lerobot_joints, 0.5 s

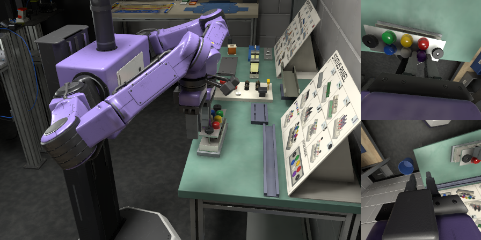R joints 105 63 104 113 -14 -146 -71, 421 -259 182, 0 0 -100, -6 100 0, 28. L joints 110 11 86 98 -37 -106 -57, 396 -58 97, 0 0 -100, 7 -100 0, 22. Torso joints 657. Camera 662 -1039 672, -29 82 -49, 95 31 -4
{"right_j1.pos": 104.6, "right_j2.pos": 63.4, "right_j3.pos": 103.8, "right_j4.pos": 113.4, "right_j5.pos": -14.0, "right_j6.pos": -145.6, "right_j7.pos": -71.1, "right_grip.pos": 30, "left_j1.pos": 110.1, "left_j2.pos": 11.5, "left_j3.pos": 86.1, "left_j4.pos": 98.4, "left_j5.pos": -37.3, "left_j6.pos": -105.6, "left_j7.pos": -56.6, "left_grip.pos": 24, "t1.pos": 657.3}

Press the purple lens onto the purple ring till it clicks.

{"right_j1.pos": 104.6, "right_j2.pos": 63.4, "right_j3.pos": 103.8, "right_j4.pos": 113.4, "right_j5.pos": -14.0, "right_j6.pos": -145.6, "right_j7.pos": -71.1, "right_grip.pos": 30, "left_j1.pos": 109.2, "left_j2.pos": 11.2, "left_j3.pos": 85.3, "left_j4.pos": 98.5, "left_j5.pos": -38.4, "left_j6.pos": -104.9, "left_j7.pos": -57.2, "left_grip.pos": 12, "t1.pos": 657.4}
